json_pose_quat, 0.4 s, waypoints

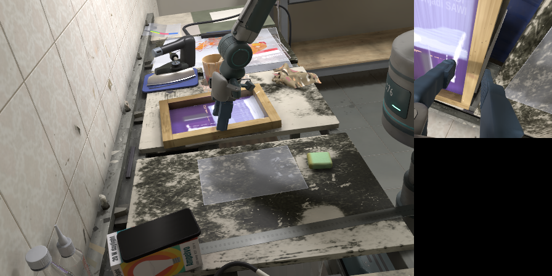R 684 -8 55, 23 -9 -97, -7 99 -11, 54. Camera 711 1007 689, 2 -83 -55, -99 6 -12
{"arm": {"position": [0.684, -0.008, 0.055], "rotation": [0.115, -0.041, 0.991, -0.050], "gripper": 0.054}}

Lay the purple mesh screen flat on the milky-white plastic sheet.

{"arm": {"position": [0.676, -0.002, 0.121], "rotation": [0.112, -0.041, 0.992, -0.048], "gripper": 0.090}}
